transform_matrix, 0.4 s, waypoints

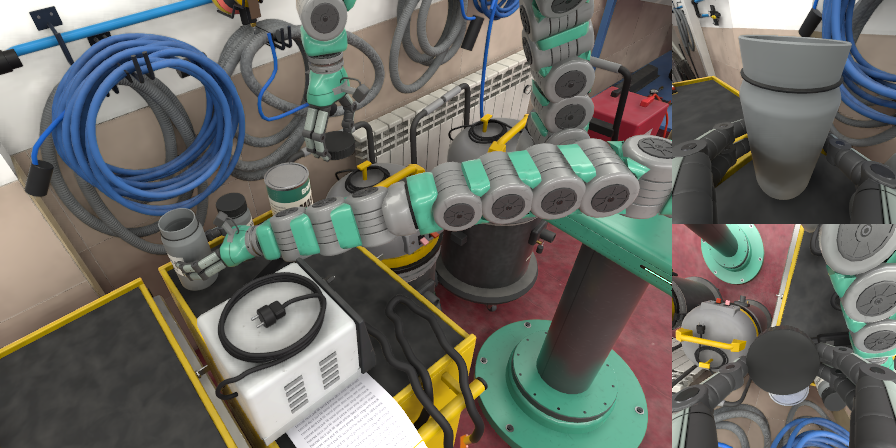R 577 -348 1086, 0 0 -100, 94 35 0, 67, tips 0 -44 145, 12 41 146, -12 40 147. L 884 -438 905, 67 -67 -32, -71 -71 0, 71, tips 0 47 145, 12 -42 146, -12 -42 146. Camera 959 300 1546, -37 -65 -67, -83 55 -9
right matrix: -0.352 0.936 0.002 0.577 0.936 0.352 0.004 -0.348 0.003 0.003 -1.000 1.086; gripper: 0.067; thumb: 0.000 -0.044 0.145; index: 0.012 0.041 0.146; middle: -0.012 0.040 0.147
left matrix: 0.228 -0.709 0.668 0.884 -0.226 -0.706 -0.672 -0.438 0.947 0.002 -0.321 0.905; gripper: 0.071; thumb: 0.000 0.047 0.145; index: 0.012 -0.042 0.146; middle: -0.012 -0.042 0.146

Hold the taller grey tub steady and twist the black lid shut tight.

right matrix: -0.724 0.690 -0.001 0.577 0.690 0.724 -0.001 -0.348 0.000 -0.002 -1.000 1.086; gripper: 0.052; thumb: 0.000 -0.007 0.136; index: 0.012 0.012 0.141; middle: -0.012 0.012 0.141
left matrix: 0.223 -0.718 0.659 0.866 -0.228 -0.696 -0.681 -0.416 0.948 0.002 -0.320 0.960; gripper: 0.056; thumb: 0.000 0.011 0.137; index: 0.012 -0.013 0.140; middle: -0.012 -0.013 0.140
